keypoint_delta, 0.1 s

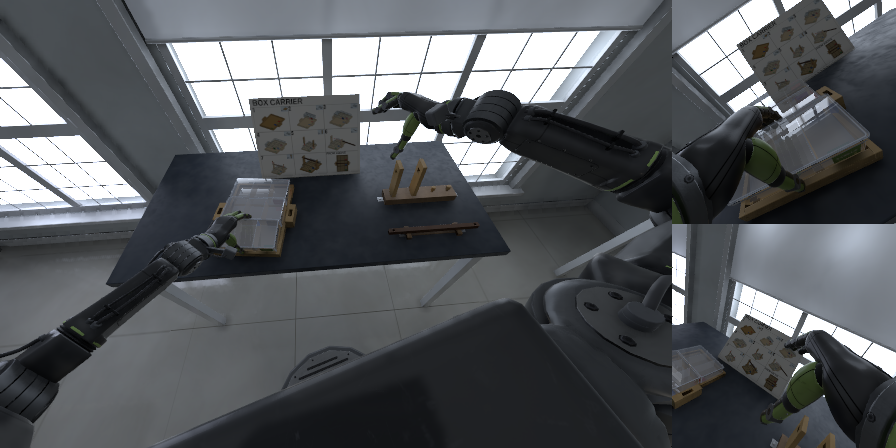R 119 303 499, -48 82 29, -30 -47 83, 96, tips 15 -15 122, 21 105 124, 4 109 124, -13 109 120, -28 107 100. L -298 607 402, 19 93 32, -5 34 -94, 96, tips 15 6 124, 21 -109 121, 4 -105 126, -13 -108 121, -28 -107 101. Base. Camera 660, 0 81 59, 100 0 0

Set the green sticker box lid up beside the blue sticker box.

R500500500t500500500i500504498m500500500r500500500l500501500 L498503500502495511501504487t499487502i500507502m500506500r500502501l500501501 B500500500
